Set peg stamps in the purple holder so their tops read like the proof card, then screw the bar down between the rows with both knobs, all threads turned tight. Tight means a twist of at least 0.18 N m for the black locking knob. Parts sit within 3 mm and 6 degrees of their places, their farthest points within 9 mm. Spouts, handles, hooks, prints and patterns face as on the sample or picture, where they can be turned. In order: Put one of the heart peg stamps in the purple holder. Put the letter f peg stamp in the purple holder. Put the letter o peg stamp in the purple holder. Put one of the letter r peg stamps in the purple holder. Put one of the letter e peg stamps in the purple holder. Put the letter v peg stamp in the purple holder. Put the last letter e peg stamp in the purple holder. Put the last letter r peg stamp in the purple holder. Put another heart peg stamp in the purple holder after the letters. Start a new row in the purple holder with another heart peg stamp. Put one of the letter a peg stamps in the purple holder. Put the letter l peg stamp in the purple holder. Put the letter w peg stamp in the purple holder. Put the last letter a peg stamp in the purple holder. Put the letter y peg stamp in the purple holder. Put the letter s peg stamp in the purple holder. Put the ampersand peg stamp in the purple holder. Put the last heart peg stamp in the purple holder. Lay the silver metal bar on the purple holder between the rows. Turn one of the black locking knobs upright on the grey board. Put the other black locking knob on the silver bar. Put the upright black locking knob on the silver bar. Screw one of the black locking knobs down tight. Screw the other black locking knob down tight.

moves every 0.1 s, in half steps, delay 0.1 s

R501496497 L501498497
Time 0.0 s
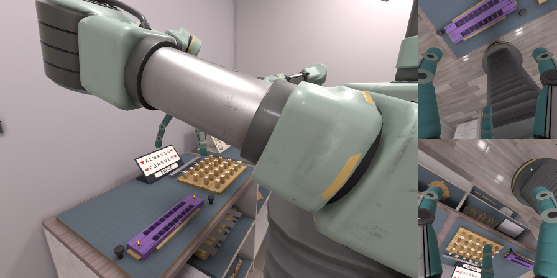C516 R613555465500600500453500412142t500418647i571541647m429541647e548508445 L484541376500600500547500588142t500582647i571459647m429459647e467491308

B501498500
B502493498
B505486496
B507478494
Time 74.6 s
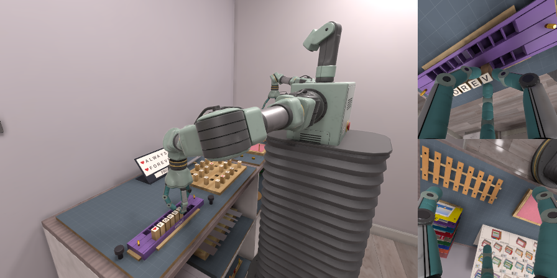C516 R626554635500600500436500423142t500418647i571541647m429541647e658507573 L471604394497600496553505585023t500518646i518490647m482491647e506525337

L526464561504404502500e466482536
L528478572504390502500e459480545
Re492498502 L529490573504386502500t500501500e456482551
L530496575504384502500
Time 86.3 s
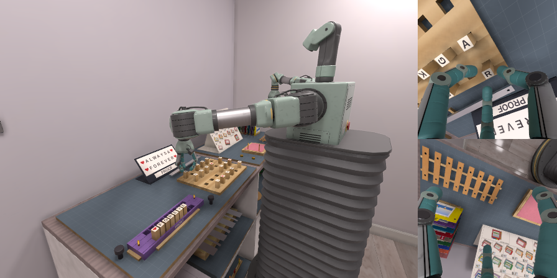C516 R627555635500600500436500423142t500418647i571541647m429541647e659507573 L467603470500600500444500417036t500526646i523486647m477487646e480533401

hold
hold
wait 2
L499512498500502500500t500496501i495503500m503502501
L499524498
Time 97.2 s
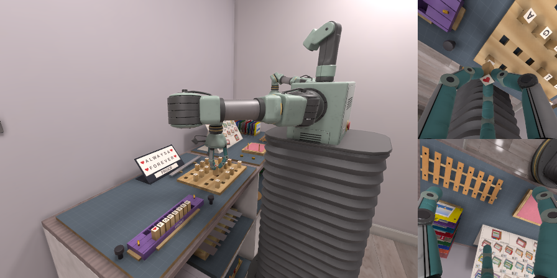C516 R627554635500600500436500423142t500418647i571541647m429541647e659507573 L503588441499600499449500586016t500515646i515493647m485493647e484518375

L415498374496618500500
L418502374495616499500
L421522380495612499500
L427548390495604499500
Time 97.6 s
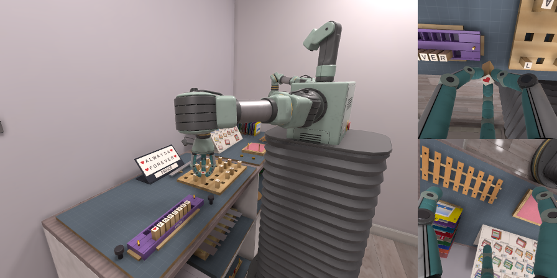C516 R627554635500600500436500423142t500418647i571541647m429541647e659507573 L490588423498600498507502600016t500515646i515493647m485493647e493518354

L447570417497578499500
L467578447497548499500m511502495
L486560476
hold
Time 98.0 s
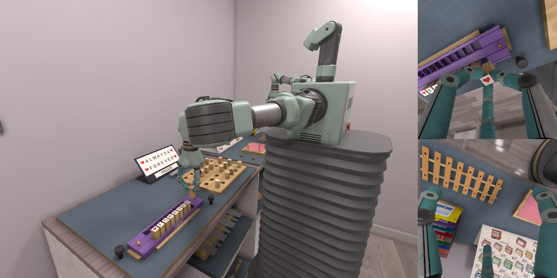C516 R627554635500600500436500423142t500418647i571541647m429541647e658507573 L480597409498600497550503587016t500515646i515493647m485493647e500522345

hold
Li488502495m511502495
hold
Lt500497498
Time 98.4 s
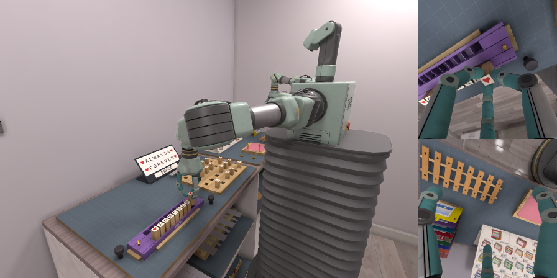C516 R627555635500600500436500423142t500418647i571541647m429541647e658507573 L480601408498600496553504585016t500515646i515493647m486493647e499522345

L501498497
L501500497499502503500
L501500495498502504500m512502495
L501506495
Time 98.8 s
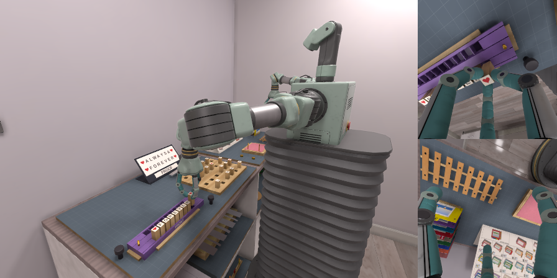C516 R627554635500600500436500423142t500418647i571541647m429541647e658507573 L480601408498600496553504585016t500515645i514492647m485492647e499522345

L502512496t500498499
L501520497e488498512
L501526497e487498514
L501526497
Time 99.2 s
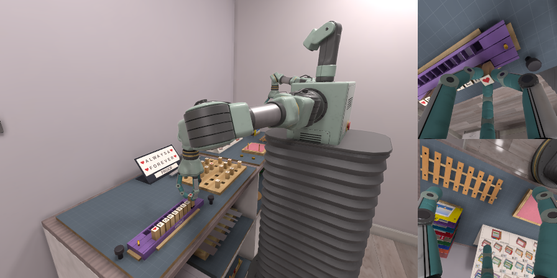C516 R627554635500600500436500423142t500418647i571541647m429541647e658507573 L480603408497600495554506584016t500515645i514492647m485492647e499523345

L501524497
hold
hold
hold
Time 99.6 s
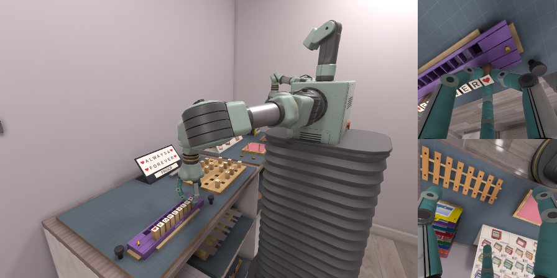C516 R627554635500600500436500424142t500418647i571541647m429541647e659506573 L480607407497600495554506584016t500515645i514492647m485492647e498523346

Li488502494
hold
hold
Lt500499500i494501498m506501498
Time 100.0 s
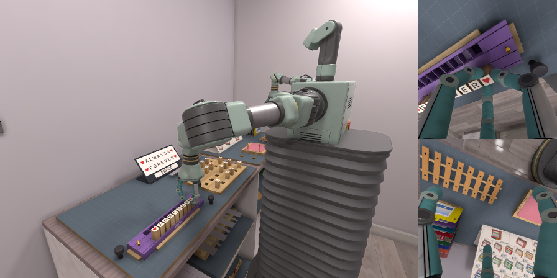C516 R627554635500600500436500423142t500418647i571541647m429541647e659506573 L480607407497600495554506584016t500515645i514492647m485492647e498523346

L502496499t500501500i500500501m501500500
L502494499t500502500i501499500m499499500
L502490499t500503500i502499500m498499500
L502470499t500504500i503498499m497498499
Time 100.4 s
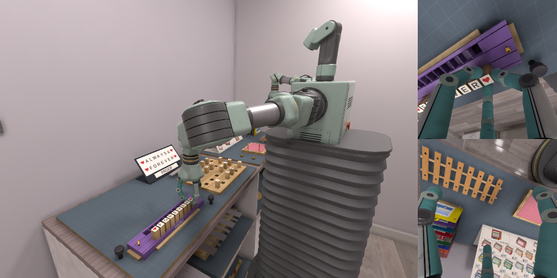C516 R627554635500600500436500423142t500418647i571541647m429541647e659506573 L480607408497600495554506584018t500516646i516492648m485492647e498523346

L503450505500494500500t500508500i507495499m492495499
L507440528501470502500t500507501m493496500
L513444555501440502500m495497500
L520460578504416502500i502499500
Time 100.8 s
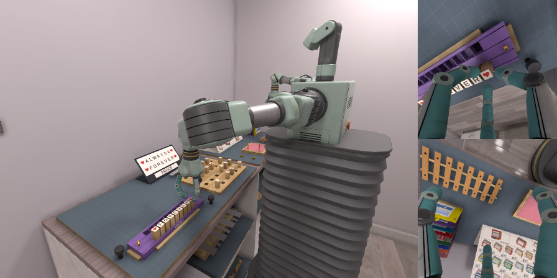C516 R627554635500600500436500423142t500418647i571541647m429541647e659506573 L480602408497600495551506586032t500523646i521488646m479488646e498522346

L524476593504402502500t500501500m500499500e448484581
L525490599505396504500t500501500e446490594
L526494601505392504500e448494597
L526496601505390504500e452502597
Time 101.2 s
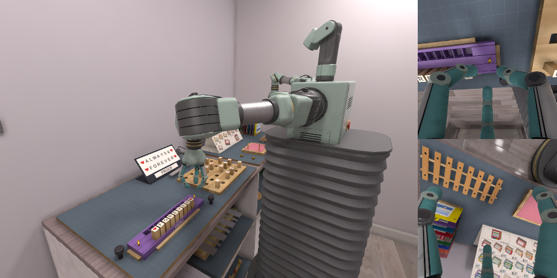C516 R627555635500600500436500423142t500418647i571541647m429541647e659507573 L483597421497600495508505600036t500525646i523487646m477487647e492519356

L528498600506390503500e458508599
L526498601506390503500
L526498601506390503500
L526498601505390501500
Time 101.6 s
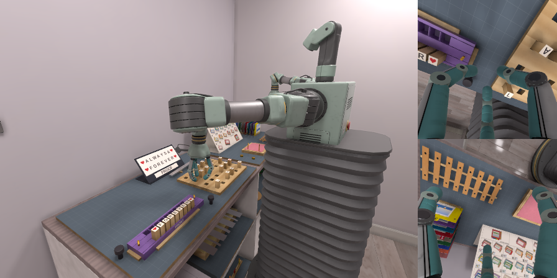C516 R627555635500600500436500423142t500418647i571541647m429541647e659507573 L487597436497600496454502589036t500526647i523487646m477487647e485520370

L526498601505390501500
L525498599505390501500
L525498599505392501500
L525498599505392501500
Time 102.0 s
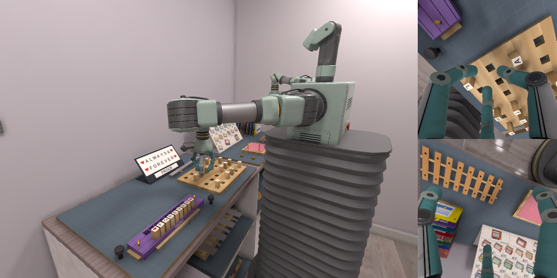C516 R627555635500600500436500423142t500418647i571541647m429541647e659507573 L490597452498600497413500550036t500526647i523487646m477487647e481523385

L525498599503392501500
L526498601503390501500
L526498601504390500500
L526498601504390500500
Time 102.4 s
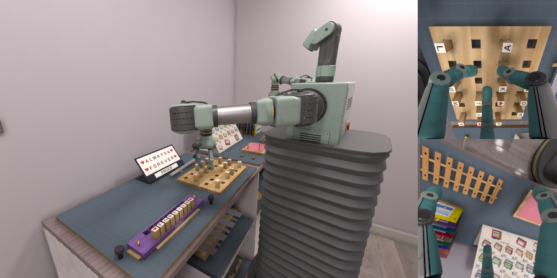C516 R627555635500600500436500423142t500418647i571541647m429541647e659507573 L494597467499600498400499496036t500526647i523487646m477487647e480528400

L525498599504390500500
L525500599503392501500
L522508594503396501500
L518526575503416501500
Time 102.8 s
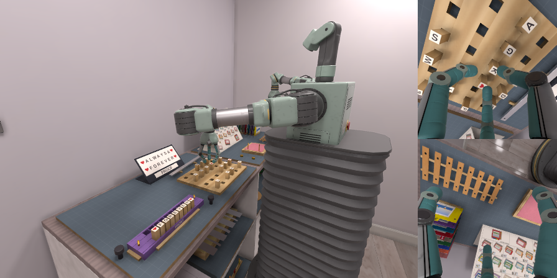C516 R627555635500600500436500423142t500418647i571541647m429541647e659507573 L498597483500600499418499443036t500526647i523487646m477487647e481534414

L514540552502440499500
L509538527502466499500
hold
L501510502
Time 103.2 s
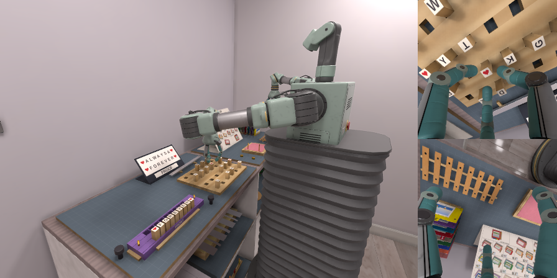C516 R627555636500600500436500423142t500418647i571541647m429541647e659507573 L500602493500600499444500417036t500526647i523487646m477487647e484540424

hold
hold
hold
L499512498501500502500t500495500i496502500m504503500
L499524498
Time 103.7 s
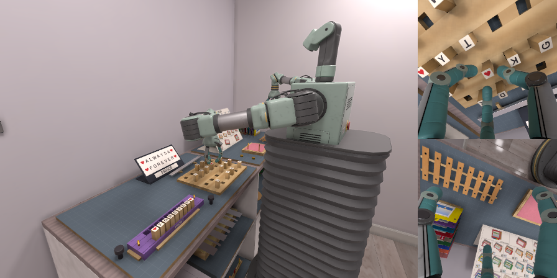C516 R627555635500600500436500424142t500418647i571541647m429541647e659507573 L500603493500600500447500415036t500526647i523487646m477487647e485541424

L499530498t500495500i496502500m504503500
L501526497t500495500i496502500m505502500
L501516497t500495500i496502500m505502500
Lt500495500i496502500m505502500
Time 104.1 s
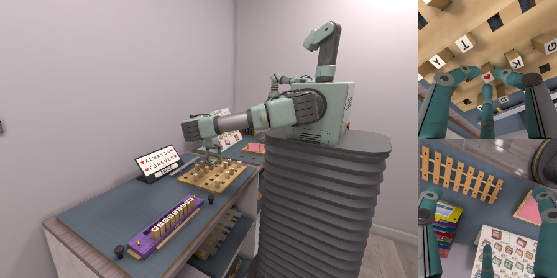C516 R627555635500600500436500423142t500418647i571541647m429541647e659507573 L500607494499600500447500415026t500520647i519489646m482490647e485544424

L501502497t500495500i496502500m505503500
L501496497t500499500i499500500m501501500
L501474497t500497498i495502497m505503497
L500448496t500495496i491505495m509505494
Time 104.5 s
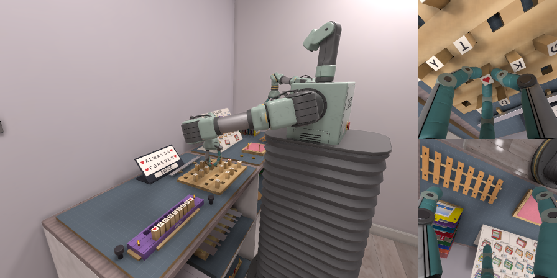C516 R627555635500600500436500423142t500418647i571541647m429541647e659507573 L500608494499600500447500415018t500515647i517491647m485491648e485544424

L497410490502504499500t500494497m509505495
L491388477500514500500t500495498m508504496
L477394444500540500500i492503497
L462418407498568501500
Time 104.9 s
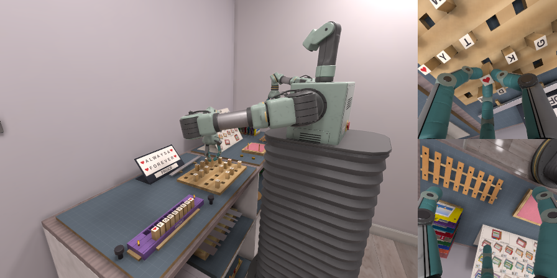C516 R627555635500600500436500423142t500418647i571541647m429541647e659507573 L500598493499600501445500416016t500515646i516492646m486492646e484538424

L448452375498592501500m508503497
L439476360497604499500
L436490354497608499500
L438496353497610499500
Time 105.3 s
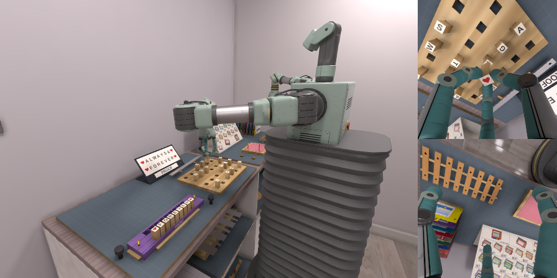C516 R627555635500600500436500423142t500418647i571541647m429541647e659507573 L493588478499600500417499444016t500515646i516491646m486492646e480528408

L438496353497612499500
Re491500501 L438498353497612499500e520464363
L438498353496612500500
L438498353496612500500
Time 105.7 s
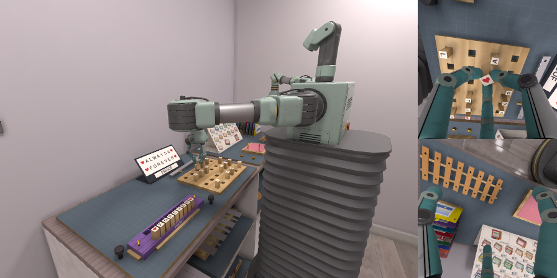C516 R627555635500600500436500423142t500418647i571541647m429541647e659507573 L483588456499600499400499497016t500514646i516491646m486492646e481523386

L438498353497612499500
L438498353497612499500
L438498353497612499500
L438498353497612499500
